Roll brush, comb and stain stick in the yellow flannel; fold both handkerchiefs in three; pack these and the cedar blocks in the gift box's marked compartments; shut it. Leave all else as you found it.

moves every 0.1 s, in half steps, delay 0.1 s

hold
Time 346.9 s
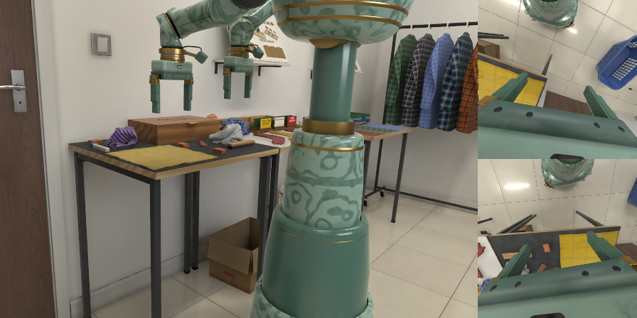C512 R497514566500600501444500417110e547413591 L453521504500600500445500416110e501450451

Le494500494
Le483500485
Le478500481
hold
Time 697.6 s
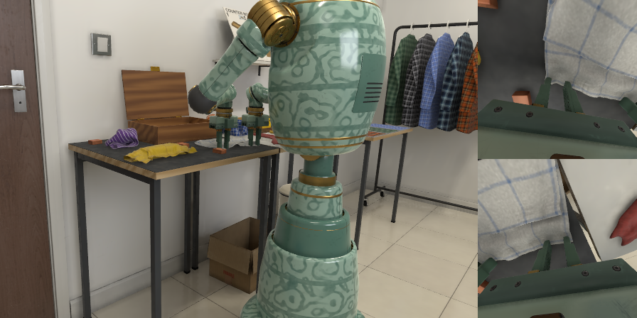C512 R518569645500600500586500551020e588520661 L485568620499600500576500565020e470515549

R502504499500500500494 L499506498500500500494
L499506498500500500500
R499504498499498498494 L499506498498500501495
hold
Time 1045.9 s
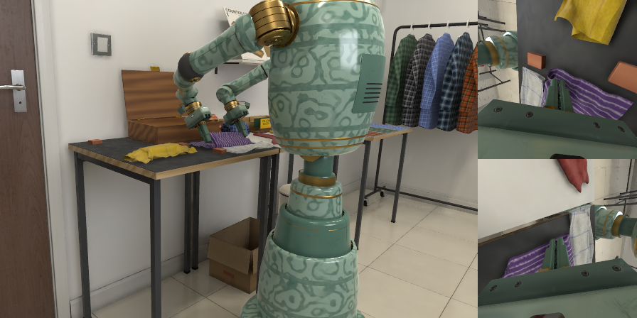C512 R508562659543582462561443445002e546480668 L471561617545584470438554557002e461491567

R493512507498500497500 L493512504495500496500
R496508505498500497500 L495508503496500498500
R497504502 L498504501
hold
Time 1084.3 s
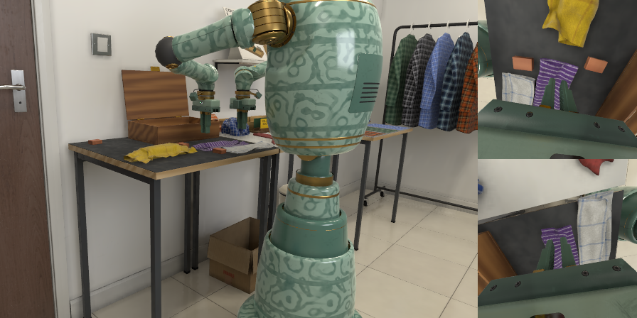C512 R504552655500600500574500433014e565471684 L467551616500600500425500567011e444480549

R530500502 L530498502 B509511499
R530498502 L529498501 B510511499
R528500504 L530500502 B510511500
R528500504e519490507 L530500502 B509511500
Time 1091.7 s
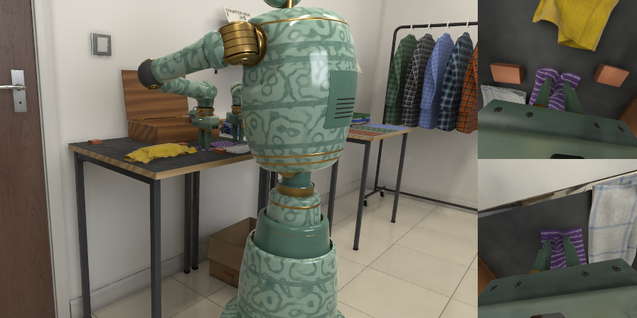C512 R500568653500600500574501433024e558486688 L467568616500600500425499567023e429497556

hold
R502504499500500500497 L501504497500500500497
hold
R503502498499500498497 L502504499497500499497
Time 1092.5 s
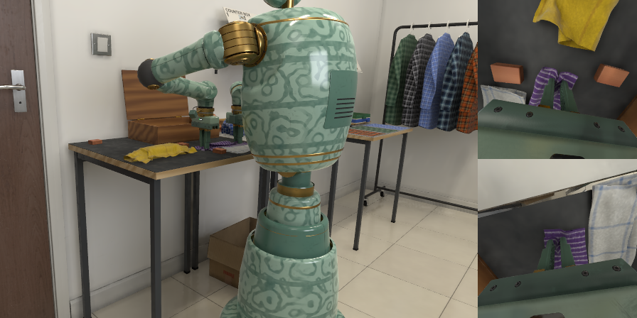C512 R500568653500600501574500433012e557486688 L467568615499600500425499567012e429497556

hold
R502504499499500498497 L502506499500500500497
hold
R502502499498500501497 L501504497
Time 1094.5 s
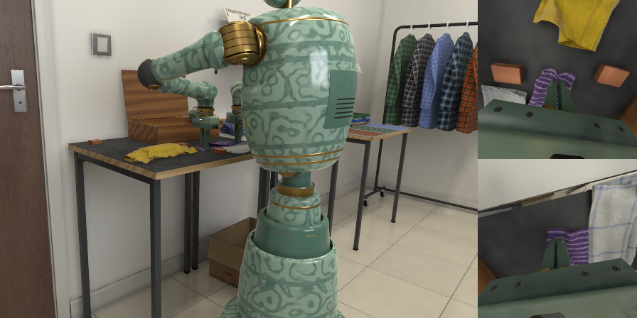C512 R500568653500600500574500433002e558486688 L467568615500600500425500567005e429497556

R502502499504500502500
R500502500505500504500
R500502500
hold
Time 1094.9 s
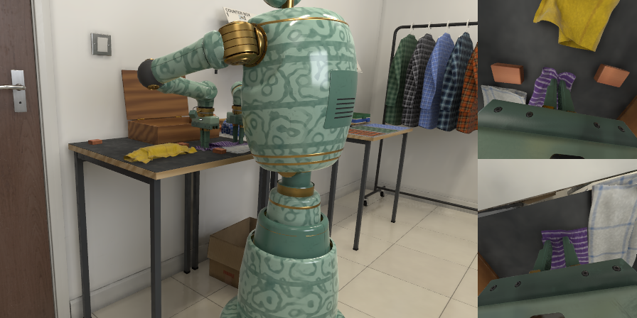C512 R500568653498600502574503433022e558486688 L467568615500600500425500567005e429497556

hold
R500502500500500500521
hold
R502504499
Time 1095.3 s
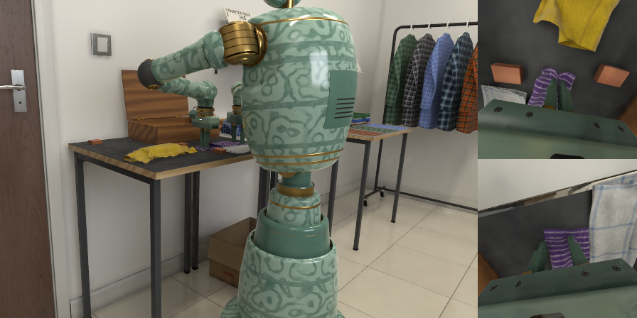C512 R500568653498600502574503433043e558486688 L467568615500600500425500567005e429497556

hold
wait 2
R502494499499500498497
R502488499
R504484495497500499500
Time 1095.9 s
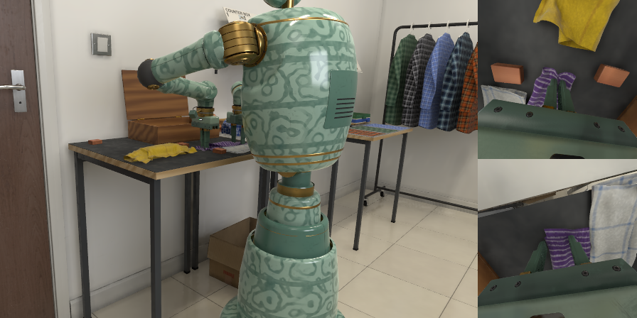C512 R500567653498600502574502433041e558486689 L467568615500600500425500567005e429497556

R509486492
R511496491
R511506491
R507514493
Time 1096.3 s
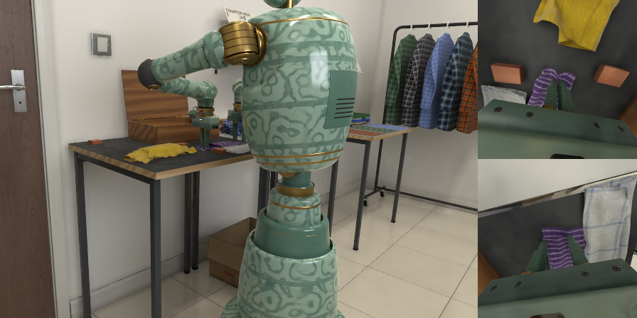C512 R501565652499600501574501433040e559485689 L467568615500600500425500567005e429497556

R503516498502500499497
R502510499502500499497
hold
hold
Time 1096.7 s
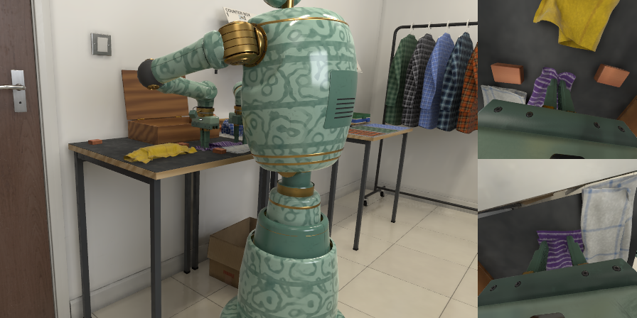C512 R502568651499600501574502433037e559487689 L467568615500600500425500567005e429497556

hold
hold
R500502500
R500504500
hold
hold
R500504500 L500506500
R500506500
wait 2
R500506500498500501497
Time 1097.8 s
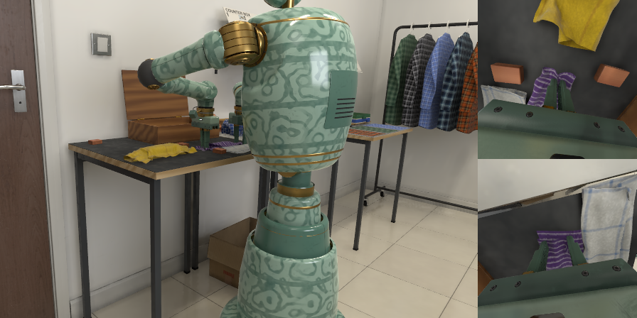C512 R502568651499600502574502433037e559487689 L467568615500600500425500567005e429497556

R500504500498500501496
R502504499499500498497
hold
R502506499500500500497
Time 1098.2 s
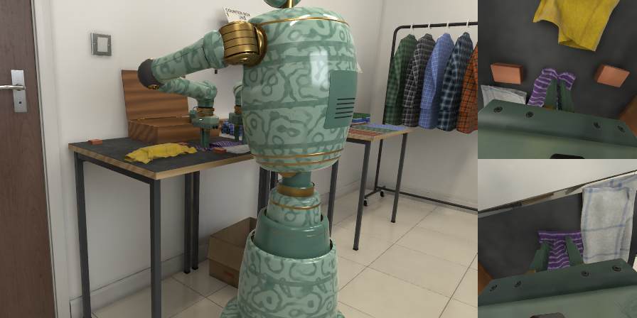C512 R502568651499600501574502433031e559487689 L467568615500600500425500567005e429497556

hold
R502506499499500498497
hold
R500506500500500500497
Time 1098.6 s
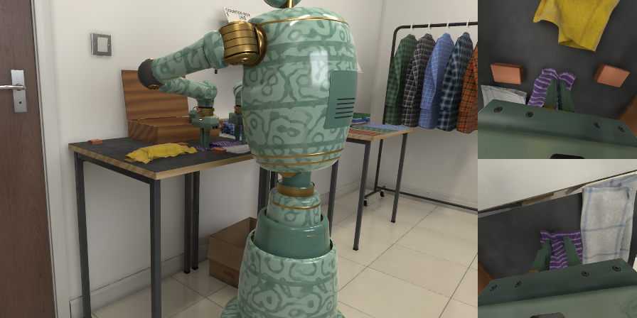C512 R502568651499600501574502433026e559487689 L467568615500600500425500567005e429497556

hold
R502504499499500498497
hold
R500506500500500500497
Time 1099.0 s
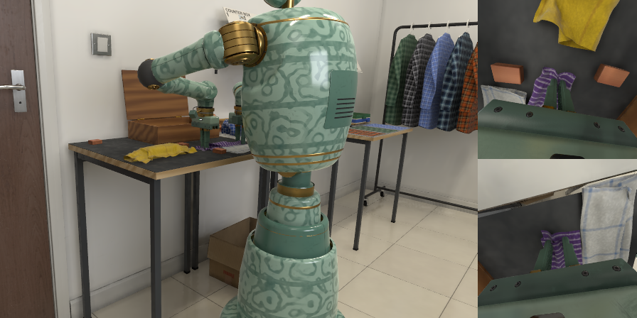C512 R502568651499600501574502433020e559487689 L467568615500600500425500567005e429497556

hold
R503504501497500499497
hold
R502506499500500500497
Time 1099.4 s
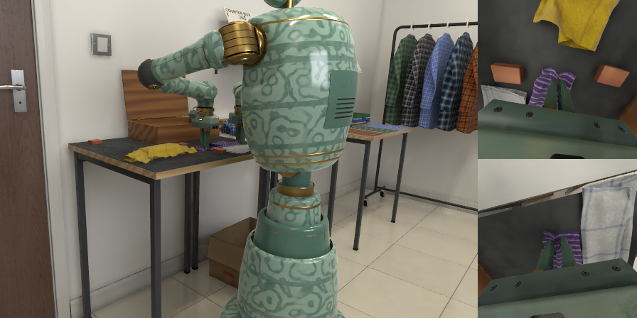C512 R502568651499600501574502433015e559487689 L467568615500600500425500567005e429497556

hold
R502506499499500498497
hold
hold
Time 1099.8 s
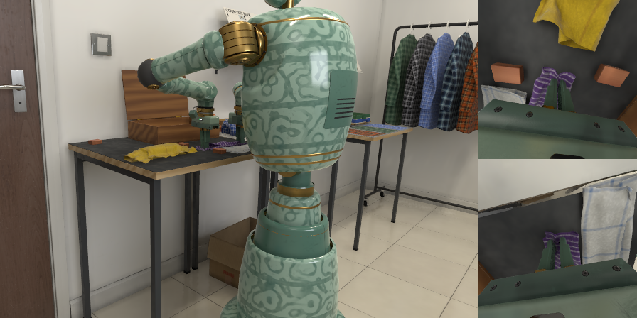C512 R502568651499600501574502433010e559487689 L467568615500600500425500567005e429497556

R502506499500500500497
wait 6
R502504499
hold
R502506499
hold
hold
hold
hold
hold
R502496499 L502496499499500498497
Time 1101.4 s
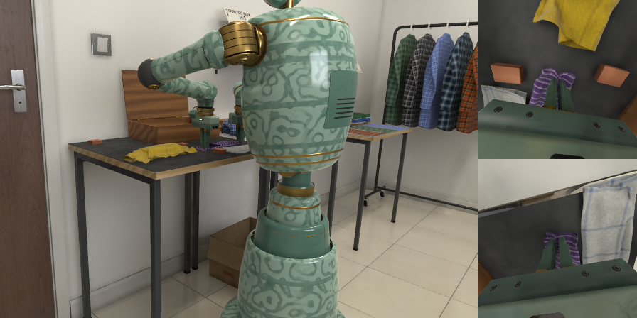C512 R502568651498600502574502433009e559487689 L467568615500600500425500567005e429497556

R501484502 L502484499
R498468504499500498500 L498468501
R493458504 L494458502
R490456506 L492456503
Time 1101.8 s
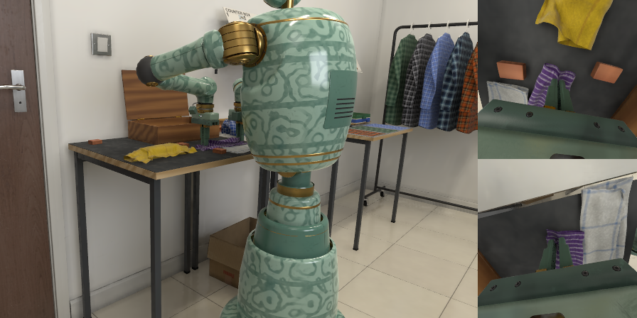C512 R502563652499600501574501433008e560485689 L467563616500600500425500567002e428495556

R485456510 L490456506
R483458511 L488456510500500500506
R484458512 L485456510
R482458513 L485458510
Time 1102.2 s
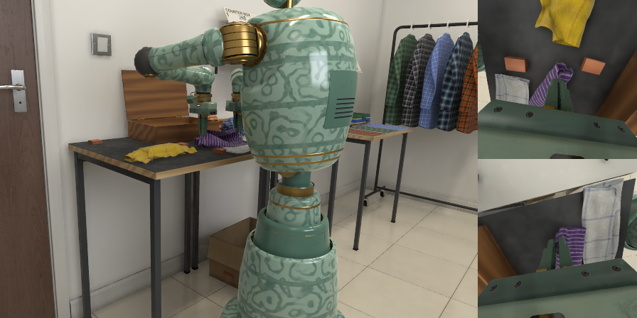C512 R499554654499600501574501433008e559480690 L464553617500600500425500567002e427488556

R481460512 L483460511
R480462513 L481462512
R475464516 L478464514
R470470516500498500500 L472470515
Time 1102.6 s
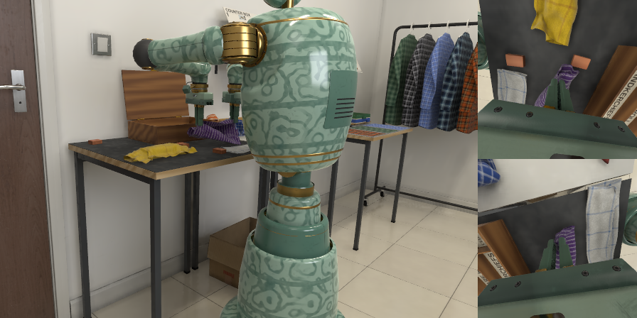C512 R494545657499600501574501433008e558475689 L460544620500600500425500567002e426482557

R467476519 L468476517
R463484521 L464484518
R461490520 L461488520
R459492521 L461492520
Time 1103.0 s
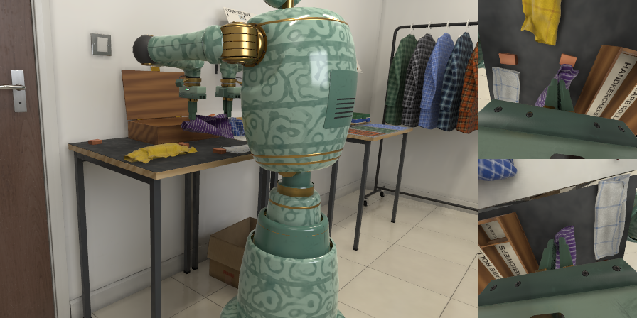C512 R486540661500600500575500434008e553472688 L453540624501600500426501567002e426479557

R459494521 L461494520
R459494521 L461494520
R459494521 L461494520
R459494521 L461494520
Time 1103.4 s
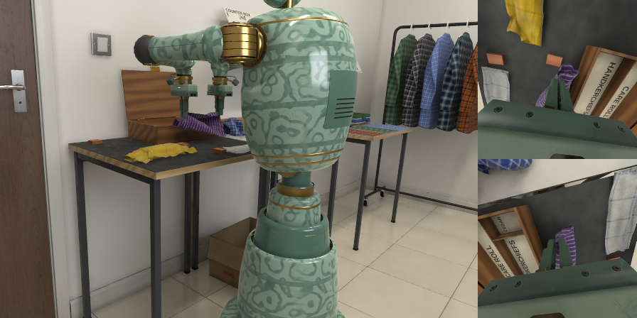C512 R477539666500600500575500434008e547471686 L444538628501600500426501567002e426479558

R461494520 L461494520
R459496521 L461496520
R459498521 L461500520
R460502523 L462502522
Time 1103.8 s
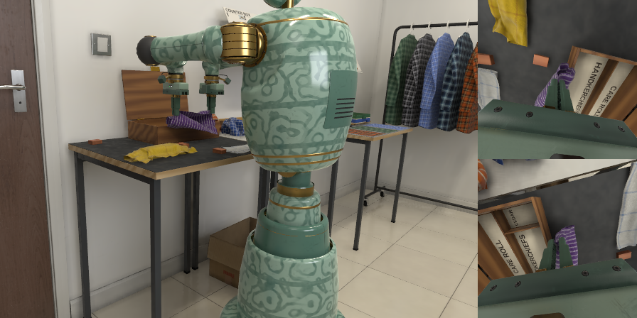C512 R468538671500600500575500434008e540471682 L434537633501600500426501567002e428479561

R460504523 L462504522
R462504522 L462504522
R462506522 L462506522
R460508523 L463506523
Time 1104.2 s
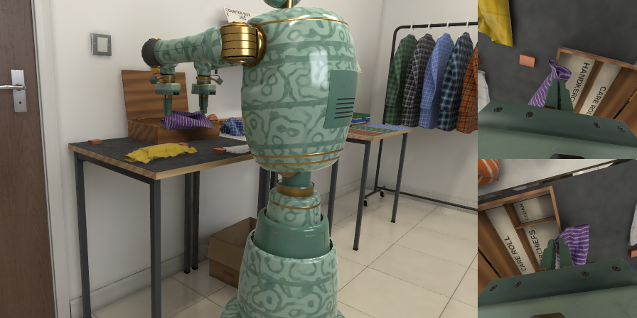C512 R459539676500600500575500434008e532472678 L426538638501600500426501567002e430481565

R461506525 L463506523
R466504521 L467506519
R472504515 L474506514499500503500
R479504511 L480504510
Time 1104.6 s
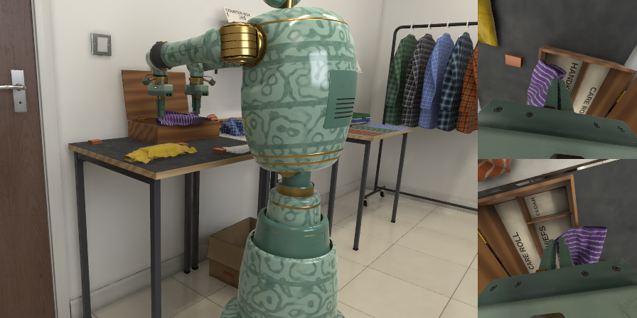C512 R451541681500600500575500434008e523475670 L418540643501600500426501567002e435482572

R485502510 L486500509501500502500
R492500505 L494500506
L498498501
hold
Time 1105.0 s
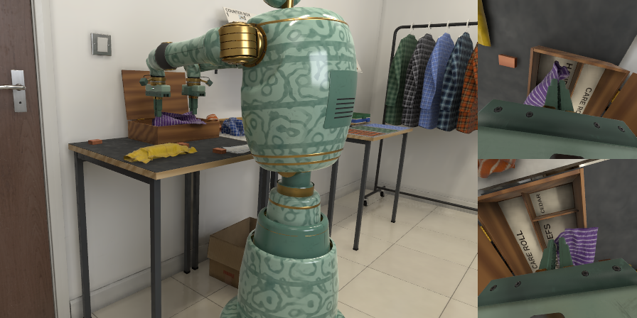C512 R448541682500600500575500434008e518476665 L415541644500600500426500567002e439482576

hold
hold
R500504500501500502500 L503504498
R499510503502500503500 L506510498
R497518507503500505500 L508514497
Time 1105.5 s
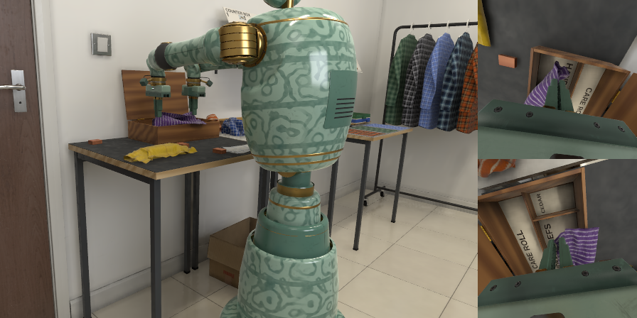C512 R448542683499600501575502434008e518477666 L416541644500600500426500567002e439482576

R494522509504500507500 L510518496
R493520507507500507500 L508520495
R491520508507500507500 L510518496
R490520511507500507500 L508518497
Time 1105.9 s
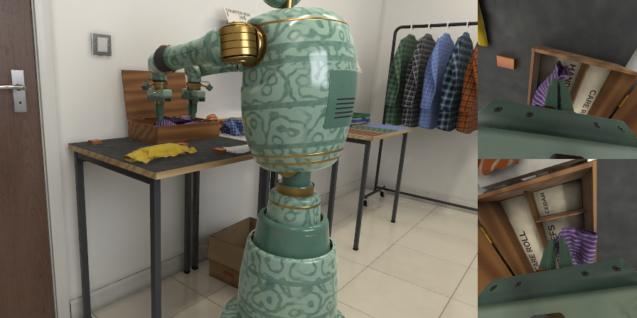C512 R446547684494600505575508434008e519479667 L417546643500600500426500567002e438484574

R488518510507500507500 L505518497
R488516510507500507500 L503516498
R486516509508500509500 L504514500
R485516510508500509500 L504516500
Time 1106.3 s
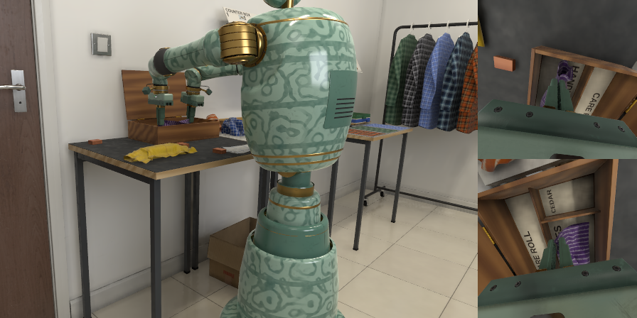C512 R443551687489599510574515435008e519482666 L418550643500600500425500567002e438487574

R486514511508500509500 L502516499
R488514510505500508500 L500516500
R489512509504500507500 L498514504
R493510507505500504500 L495512508
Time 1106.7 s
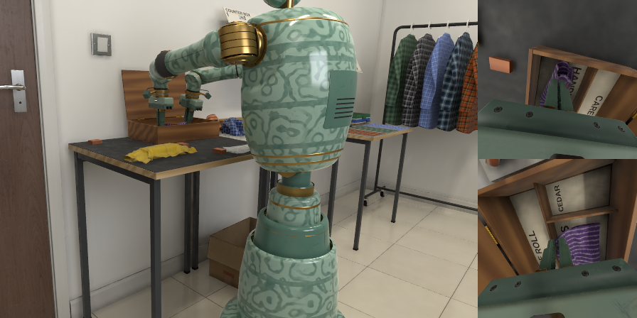C512 R440555689483597515573523435008e519485666 L418553643500600500426500567002e439489575

R494508506505500504500 L494512506
R495506503 L494508506
R497502502501500502500 L496504505
R498500501501500502500
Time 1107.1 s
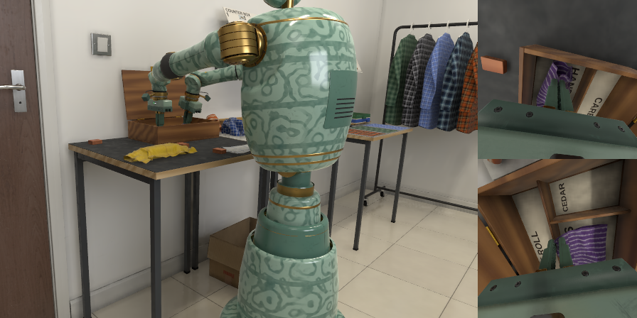C512 R439556690480597517572526436008e518487664 L417556645500600500426501567002e443490578

L500500500
hold
hold
R503498498 L504494495
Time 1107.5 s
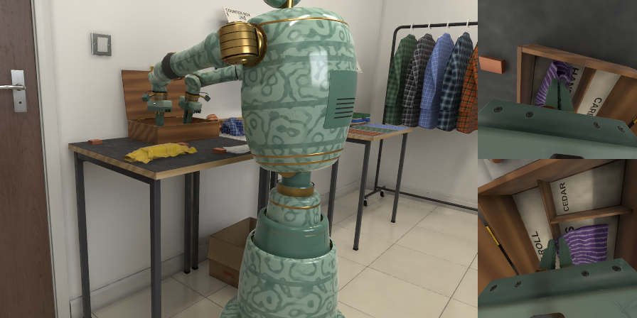C512 R438557691480596518572527436008e518487664 L417556645500600500425500567002e444490579

R504496495499500498500 L507490493
R504496495498502497500 L509488492
R505498492 L512488490
R506500491498500497500 L513492487
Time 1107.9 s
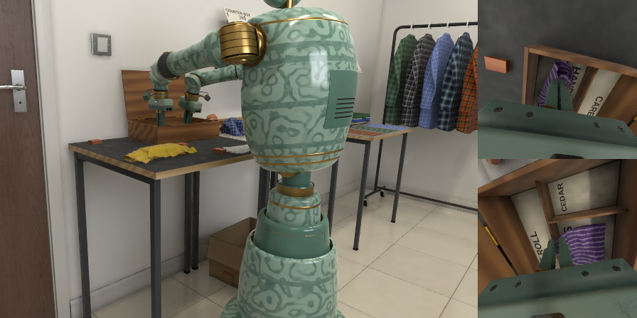C512 R439556690481597517572525435008e518487664 L418554644500600500425500567002e441490576

R509500492498500497500 L515498486
R509500492496500498500 L515502486
R508502495496500498500 L513506487
R506506494497500495500 L509510492
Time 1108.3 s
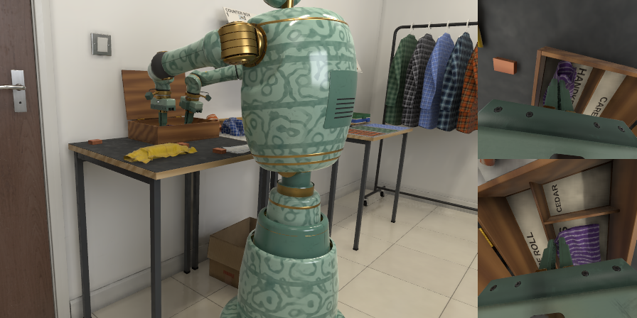C512 R441556688483598515572522435008e519486665 L421554641500600500426500567002e437490571

R506508494497500495500 L502510496
R507510496498500497500 L497512502
R509514499496500498500 L496514505
R508514497495500496500 L493514507
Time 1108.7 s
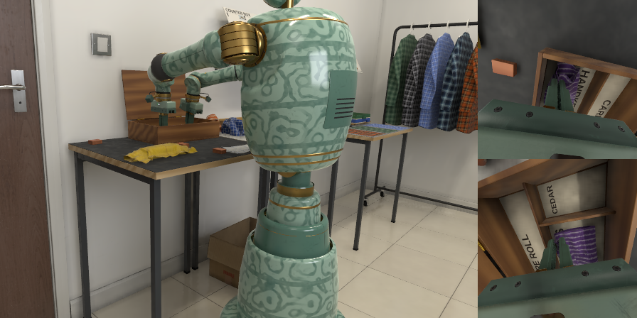C512 R442559688486598513573518434008e518487664 L421557641500600500426501567002e437491571

R505510497 L488512507
R507508496498500497500 L488510507
R510510496498500497500 L488510510
R508508495498500497500 L489510512
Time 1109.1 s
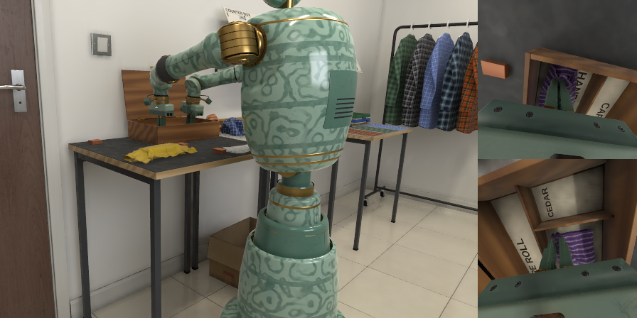C512 R443562687489599510573515434008e517489662 L419560643500600500426501567002e440493574

R508506495498500497500 L489510509
R507504493498500497500 L492510505
R508504495498500497500 L493508504e510502512
R507502496 L495504503e505502508
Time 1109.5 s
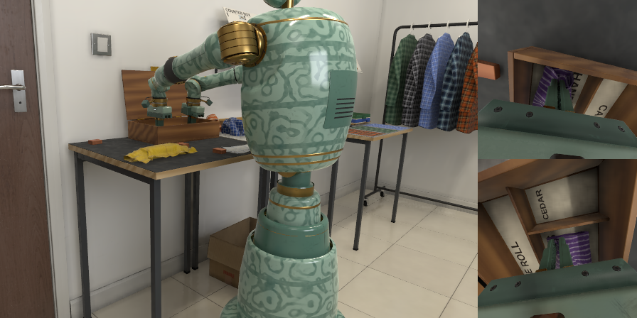C512 R445563686492599508574512433008e517490662 L417563645501600500426501567002e445493580

R505502497497500499500 L497502502e507500507
Le508498505
hold
R501498497
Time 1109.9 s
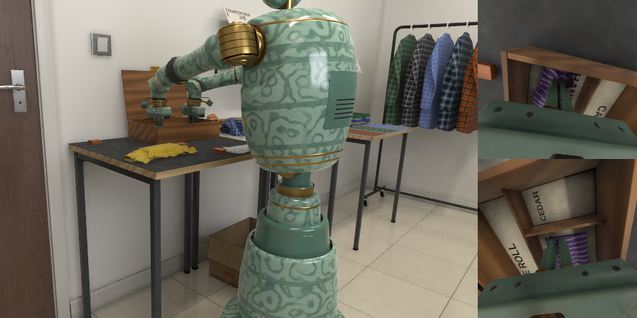C512 R446564685492599507574510433008e518490663 L416563645500600500425500567002e447493581

L500500500
hold
hold
R502500499
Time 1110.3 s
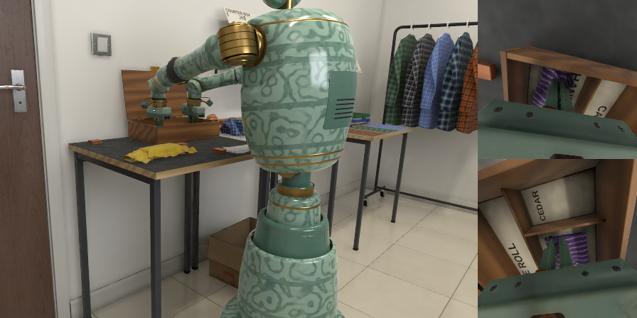C512 R446564685492599507574510433008e518490663 L416563645500600500425500567002e447493582

R503506498498500497500 L500506500
R505512497496500493500 L500512500
R502508496497500495500 L502510499
R501502497 L501502497
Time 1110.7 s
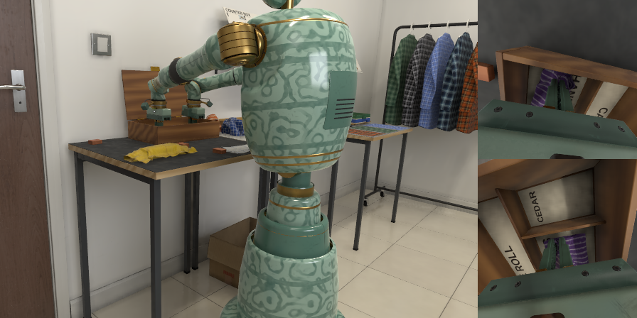C512 R446566685495600505574507433008e516491660 L416565645500600500426500567003e449494583

R500502500 L501498497
hold
hold
R502500499
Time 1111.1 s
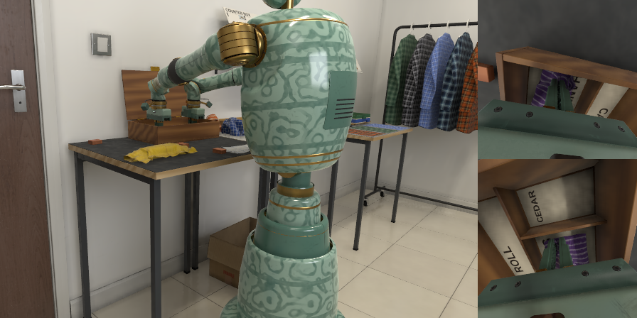C512 R446566685496600505574506433008e515492658 L416565645500600500425500567003e448494582

hold
hold
R502500499500500500512 L500500500500502500514
R504500495498498501500
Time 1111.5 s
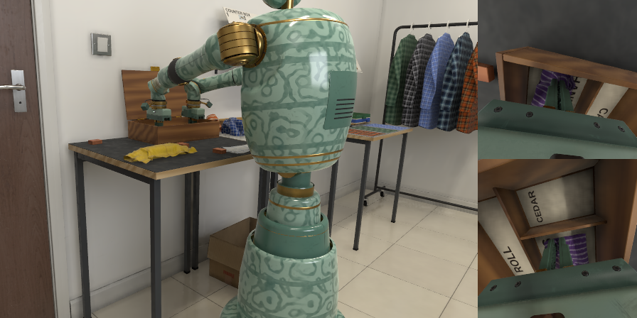C512 R446566685496600505574506433008e515492659 L416565645500600500426500567008e448494582

R507498493
hold
hold
hold
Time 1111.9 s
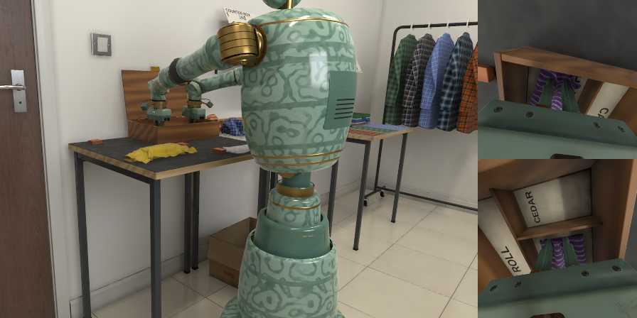C512 R447566684495600504575506434020e517491662 L416565645500600500426500567016e449494583

R502500499
hold
hold
hold
R503498498500500500511 L502498499500500500514
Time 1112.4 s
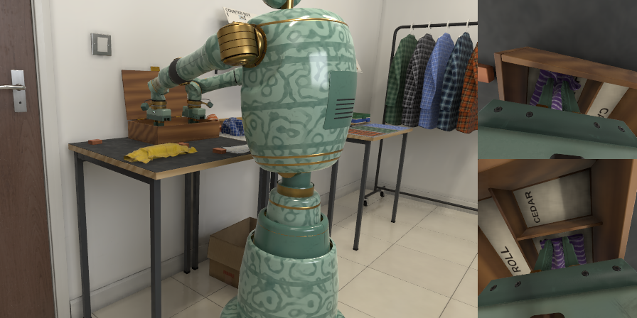C512 R447566684495600504575506434020e517491662 L416565645500600500426500567016e449494583

R507498496 L502500499
R507500496
hold
hold
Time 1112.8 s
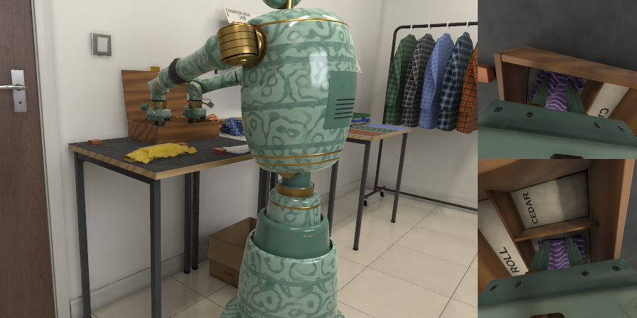C512 R448566683495600504574506434031e518491664 L416565645500600500426500567030e449494583

hold
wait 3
R502500496502500499511 L500500500501500502514
R507500493
R507500493
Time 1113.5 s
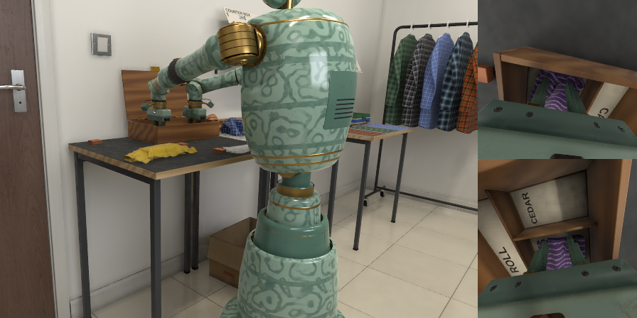C512 R449566683496600504575506434042e519491664 L416565645500600500426500567044e448494582

L502500499
R502500499
hold
hold
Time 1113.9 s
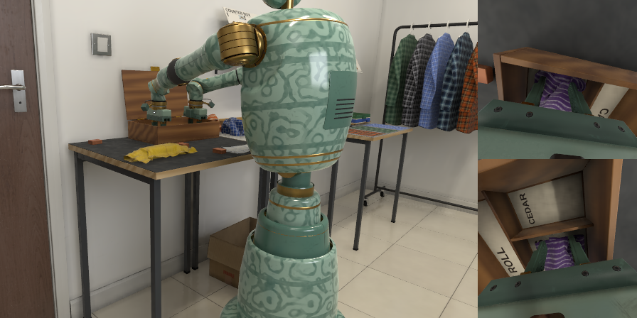C512 R449566682496600504575506434042e520491665 L416566645500600500426500567044e448494582

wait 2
R500490500500502500500 L500488500
R502476499 L500476500499498498500
R502462499 L502464499
R502454499498500501500 L503454501
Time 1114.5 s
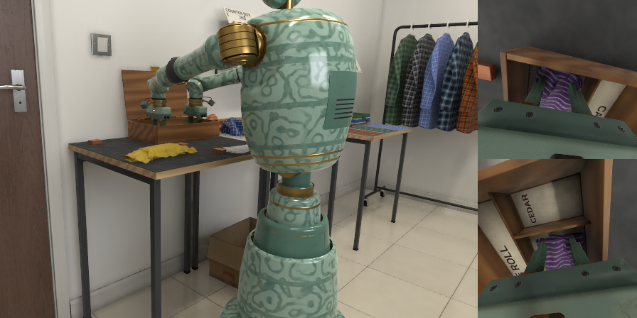C512 R449563682496600504574506433042e520489666 L416562645500600500425501567044e447493581

R502450499 L502450499
R504450500 L503450498
R505450497 L504450500
R506450498 L504452500
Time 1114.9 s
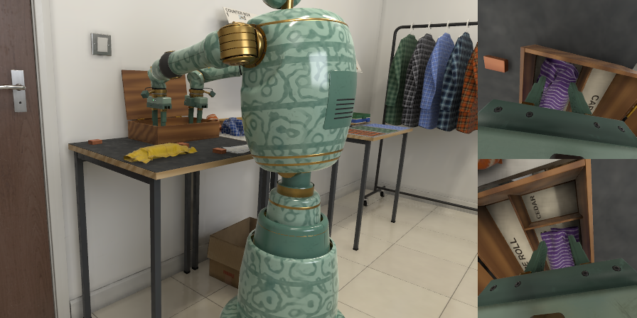C512 R450552682495600504574506433042e523483670 L416551645500600500425500567044e442489578

R508452497 L508452497501500502500
R512454497 L511454495
R517460497 L515460493505500504500
R521470496 L517470494506500506500e472482470
